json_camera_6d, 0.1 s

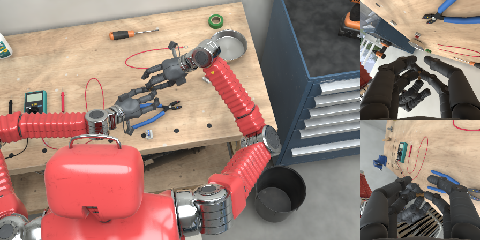R -96 -126 1408, -74 31 60, 62 -2 78, 30, tips 18 -23 147, 18 23 147, -18 15 145, -18 -15 145. L -96 -85 1415, 64 -42 64, -76 -21 62, 12, tips 18 14 146, 18 -14 146, -18 -9 144, -18 7 144. Camera 2243, -5 -47 -88
{"right": {"position": [-0.096, -0.126, 1.408], "rotation": [-0.258, -0.949, 0.179, 0.624, -0.022, 0.781], "gripper": 0.030, "thumb": [0.018, -0.023, 0.147], "index": [0.018, 0.023, 0.147], "middle": [-0.018, 0.015, 0.145], "ring": [-0.018, -0.015, 0.145]}, "left": {"position": [-0.096, -0.085, 1.415], "rotation": [0.123, 0.883, 0.452, -0.757, -0.211, 0.619], "gripper": 0.012, "thumb": [0.018, 0.014, 0.146], "index": [0.018, -0.014, 0.146], "middle": [-0.018, -0.009, 0.144], "ring": [-0.018, 0.007, 0.144]}}

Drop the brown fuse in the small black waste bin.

{"right": {"position": [-0.095, -0.126, 1.408], "rotation": [-0.258, -0.949, 0.179, 0.624, -0.022, 0.781], "gripper": 0.030, "thumb": [0.018, -0.023, 0.147], "index": [0.018, 0.023, 0.147], "middle": [-0.018, -0.004, 0.136], "ring": [-0.018, 0.004, 0.136]}, "left": {"position": [-0.096, -0.085, 1.415], "rotation": [0.123, 0.884, 0.452, -0.757, -0.210, 0.618], "gripper": 0.013, "thumb": [0.018, 0.014, 0.146], "index": [0.018, -0.015, 0.146], "middle": [-0.018, 0.010, 0.135], "ring": [-0.018, -0.010, 0.135]}}
